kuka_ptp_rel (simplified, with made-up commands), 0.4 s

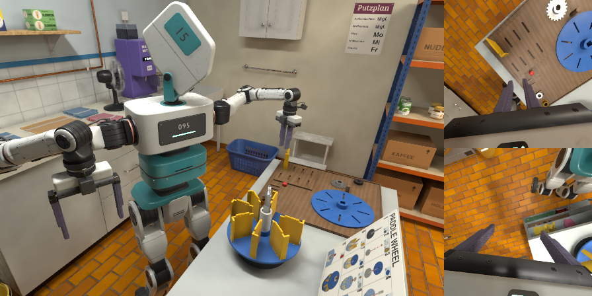R joints 109 84 -84 120 -75 110 -140, 328 -383 261, 0 0 -100, 0 100 0, 128. L joints 87 121 -73 118 99 -102 -96, 201 544 209, 0 -1 -100, 100 -8 0, 26. Torso joints 386. Base. Camera 974 -443 768, -72 54 -44, 59 80 3

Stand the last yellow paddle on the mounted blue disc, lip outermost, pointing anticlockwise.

R: PTP_REL {A1 0.06, A2 0.01, A3 -0.01, A4 -0.05, A5 0.03, A6 0.04, A7 -0.04}
L: PTP_REL {A1 -2.86, A2 4.86, A3 -5.00, A4 -14.38, A5 -2.98, A6 5.96, A7 3.96}
